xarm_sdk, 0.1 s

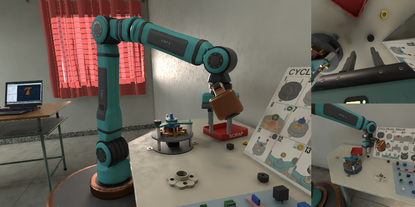R 572 -268 75, -1 0 -100, 98 -19 -1, 44. Camera 491 -923 282, -19 97 -17, 98 18 -6
arm.set_servo_cartesian([571.9, -267.6, 75.1, -179.3, 0.3, 78.8])
arm.set_gripper_position(336)

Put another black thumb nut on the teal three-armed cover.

arm.set_servo_cartesian([603.6, -255.5, 43.2, -179.8, 0.2, 92.2])
